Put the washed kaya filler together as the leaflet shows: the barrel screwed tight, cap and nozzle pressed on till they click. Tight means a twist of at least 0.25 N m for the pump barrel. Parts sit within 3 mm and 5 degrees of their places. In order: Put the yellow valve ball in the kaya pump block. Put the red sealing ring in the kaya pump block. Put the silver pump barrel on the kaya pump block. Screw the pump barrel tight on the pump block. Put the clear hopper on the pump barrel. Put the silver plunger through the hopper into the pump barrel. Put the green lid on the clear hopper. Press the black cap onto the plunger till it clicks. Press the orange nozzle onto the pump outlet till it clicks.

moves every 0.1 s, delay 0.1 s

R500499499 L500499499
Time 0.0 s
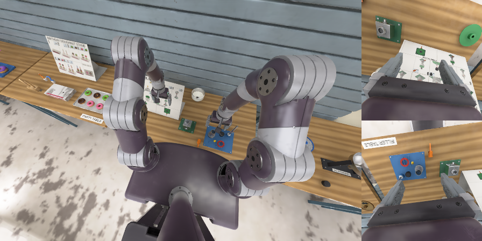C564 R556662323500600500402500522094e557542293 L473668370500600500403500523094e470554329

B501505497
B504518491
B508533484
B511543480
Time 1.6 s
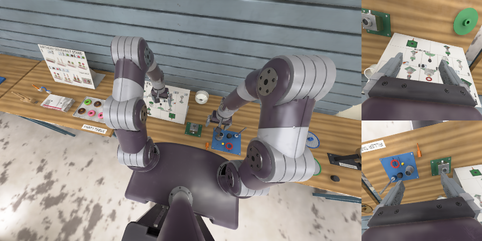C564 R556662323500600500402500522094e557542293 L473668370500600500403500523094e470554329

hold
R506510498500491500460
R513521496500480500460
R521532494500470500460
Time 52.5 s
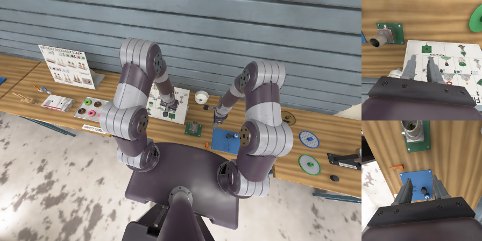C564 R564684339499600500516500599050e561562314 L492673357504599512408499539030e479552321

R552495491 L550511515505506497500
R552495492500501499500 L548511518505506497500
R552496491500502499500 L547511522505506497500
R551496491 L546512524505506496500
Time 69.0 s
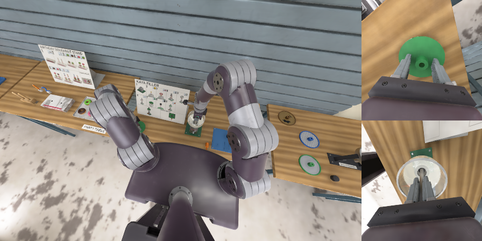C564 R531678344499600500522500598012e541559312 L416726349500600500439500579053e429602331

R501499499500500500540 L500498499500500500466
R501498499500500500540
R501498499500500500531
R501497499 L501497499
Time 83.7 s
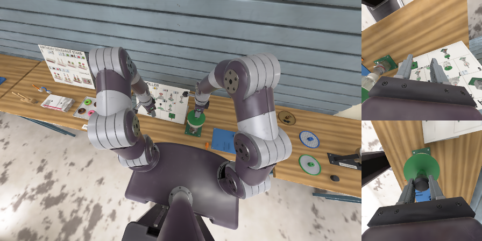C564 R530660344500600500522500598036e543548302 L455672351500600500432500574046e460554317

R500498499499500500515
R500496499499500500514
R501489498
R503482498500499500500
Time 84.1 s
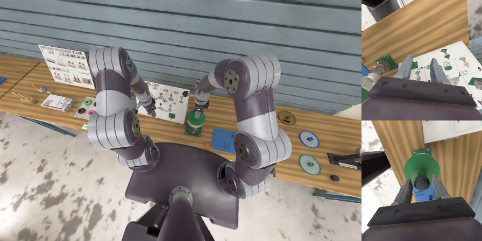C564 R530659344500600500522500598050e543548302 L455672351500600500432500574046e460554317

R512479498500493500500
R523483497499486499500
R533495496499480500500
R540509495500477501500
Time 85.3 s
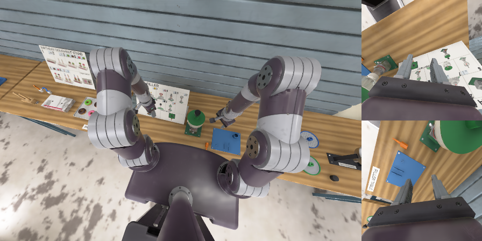C564 R566673331502599515447488584050e563549302 L455673351500600500432500574046e460555318

R498541477509479494500
R489543479509477493500
R485544481509477493500
R483544482509477493500
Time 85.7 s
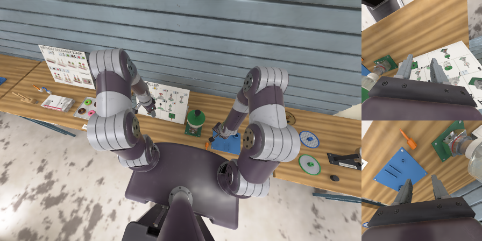C564 R564691323503596528423485562050e564564313 L455672351500600500432500574046e460555317

R483544482509479491500
R485543482509481488500
R487537483507484488500
R490530485506488490500
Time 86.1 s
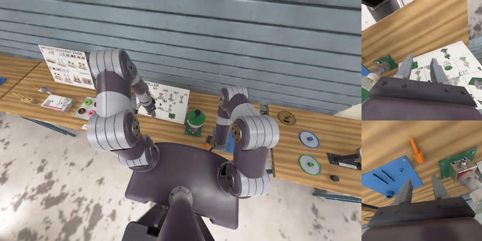C564 R557712315508591541406493533050e549597320 L455673351500600500432500574046e460555317

R492522489505491493500
R495515492503493495500
R497509495502496497500
R498505497501498499500
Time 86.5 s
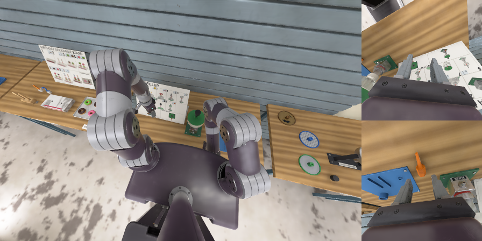C564 R555719312511588546403500523050e541607318 L455673351500600500432500574046e460555317

hold
hold
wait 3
R500505497500500500487
R499511495
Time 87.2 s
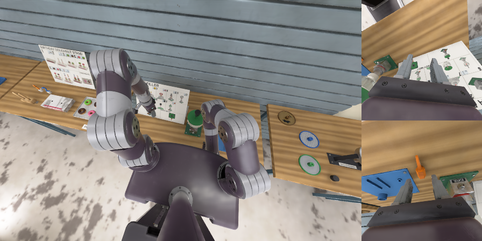C564 R554720312510588547402500522050e539609317 L455673351500600500432500574046e460555317

R499516496
R500517499
R501513501
R501507502
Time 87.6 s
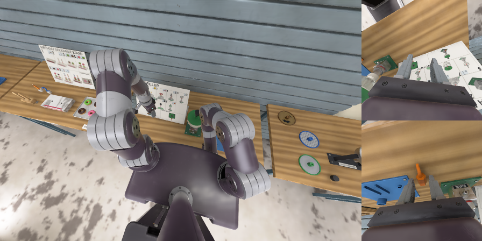C564 R554726311511588547402500522037e538615316 L455673351500600500432500574046e460555317

R501503500
hold
hold
hold
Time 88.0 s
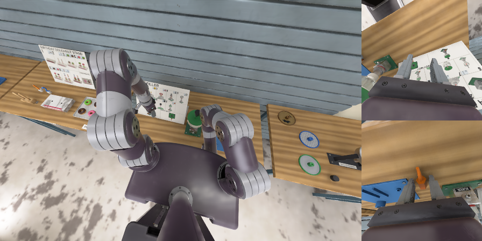C564 R554728312511588547402500522037e539617316 L455673351500600500432500574046e460555317

hold
hold
R500499500
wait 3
R500500499500500500476
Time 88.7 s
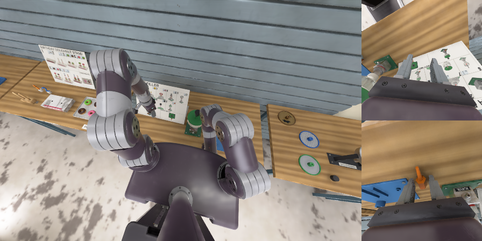C564 R554728312511588547402500522037e539617316 L455673351500600500432500574046e460555317

hold
hold
hold
R500494500
R499485500
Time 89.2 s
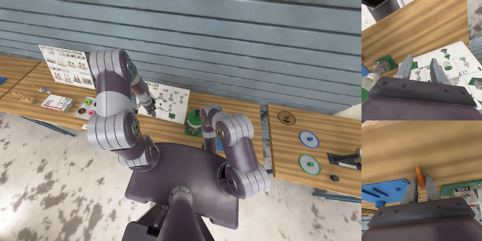C564 R554728312511588546402500522024e539616316 L455673351500600500432500574046e460555317

R489482504
R472487512
R459494517
R454500518
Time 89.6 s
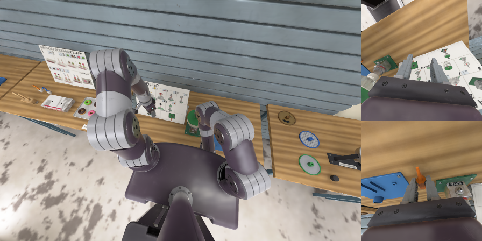C564 R548722315510588547402500522024e530610315 L455673351500600500432500574046e460555317

R457503516
R464504514
R473503511
R481502507
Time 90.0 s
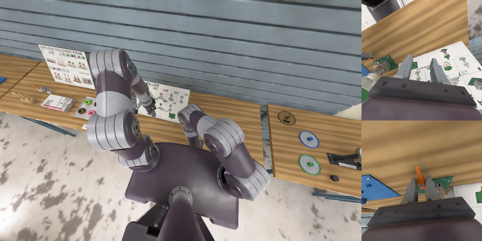C564 R531723322511588546403500522024e514606308 L455673351500600500432500574046e461555317

R488501504
R493500503
R497499501
hold
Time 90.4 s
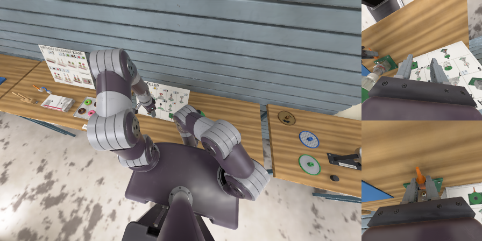C564 R524724324511588546402500522024e511605306 L455673351500600500432500574046e461555317

hold
hold
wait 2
R502495500
R504491503
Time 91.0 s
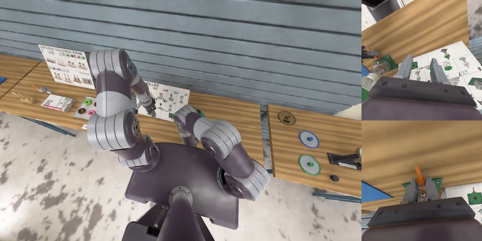C564 R524724325510588546402500522024e510605306 L455673351500600500432500574046e461555317

R505490505
R505491508
R504494509
R503497509
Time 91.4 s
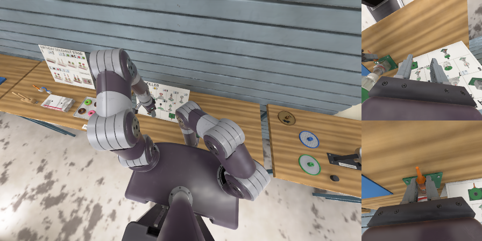C564 R526720328510588546402500522024e513602308 L455673351500600500432500574046e460555317

R503499508
R503499508
R502500508
R502500509501500500500
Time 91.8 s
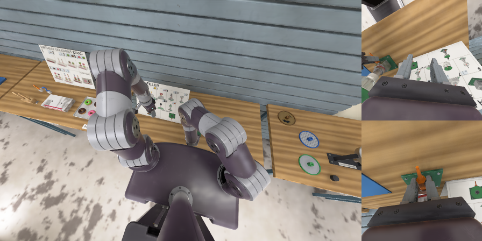C564 R527720331510588546402500522024e516600311 L456672352500600500432500574046e461555318

R502500509
R502500508
hold
hold
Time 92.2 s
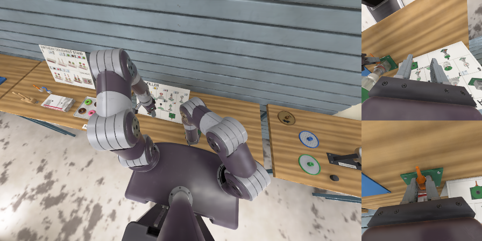C564 R527720332510589545402500521024e518600313 L456672352500600500432500574046e461555318

hold
R501500505
R501500502
R501500499
R500500497
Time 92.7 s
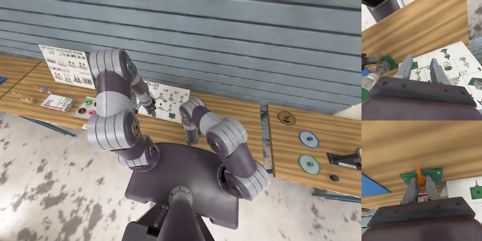C564 R527720332510589545402500521024e517600312 L456672351500600500432500574046e461555317

hold
hold
hold
R500499497500500500536
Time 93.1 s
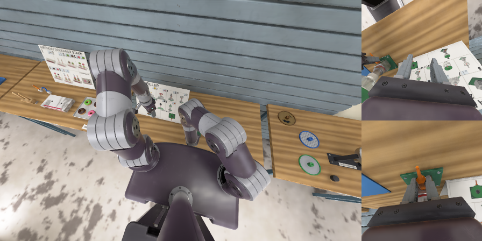C564 R527720331510588547402500522024e516601310 L455673351500600499432500574046e460555317

hold
R500498498
R500497498
R500492495
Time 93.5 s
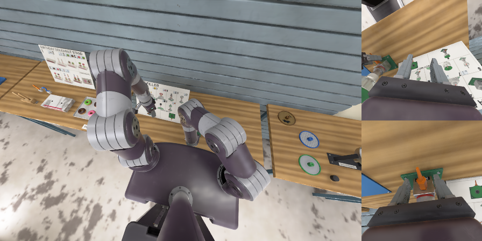C564 R527720331510588547402500522060e515601310 L455673351500600500432500574046e461555317

R501486492
R507480488499500500500
R516477485498500501500
R529481485497500501500
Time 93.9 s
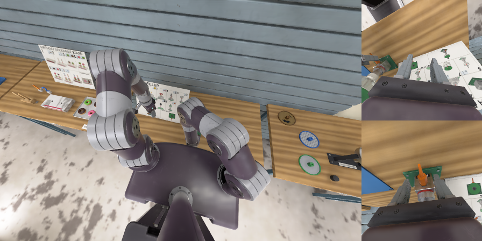C564 R527714328510588546402500521060e515595309 L455673351500600499432500574046e461555317

R540486486496500501500
R546488487495500501500
R547489487495500501500
R546489487495501501500
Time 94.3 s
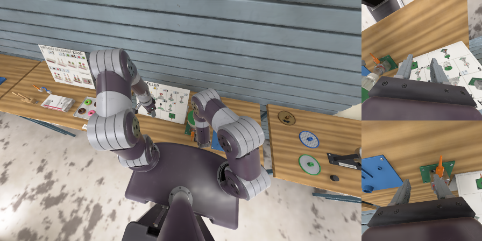C564 R542707322508591541402500521060e531588314 L455673351500600500432500574046e461555317

R544489488495501500500
R537490489496500500500
R528493492498500500500e542493503 Le500500499
R516496495499501500500
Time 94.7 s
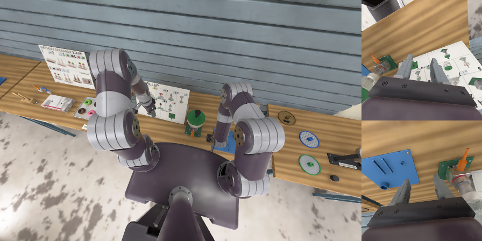C564 R560703317507594535402500521060e556583318 L455673351500600500432500574046e460555317

hold
hold
hold
hold
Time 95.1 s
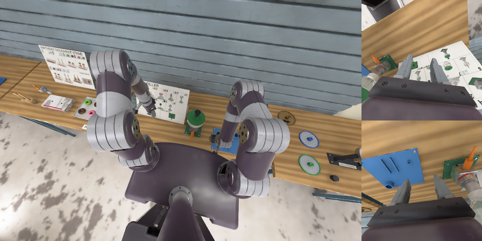C564 R564702316507594534402500522060e562583318 L455673351500600500432500574046e460555317

hold
hold
hold
hold
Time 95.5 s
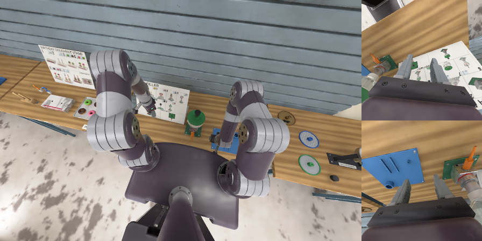C564 R564702316507594534402500522060e561583318 L455673351500600500432500574046e460555317

hold
hold
hold
hold
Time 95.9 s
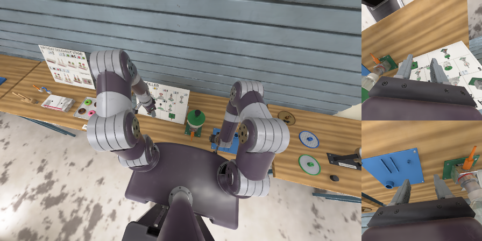C564 R564702316507594534402500522060e561583318 L455673351500600500432500574046e460555317

hold
hold
hold
hold
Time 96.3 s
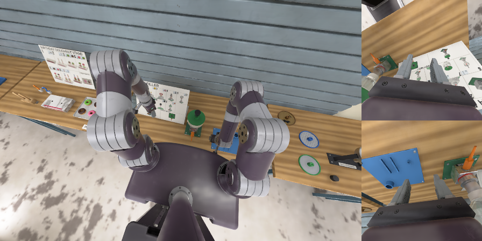C564 R564702316507594534402500522060e561583318 L455673351500600500432500574046e460555317

done
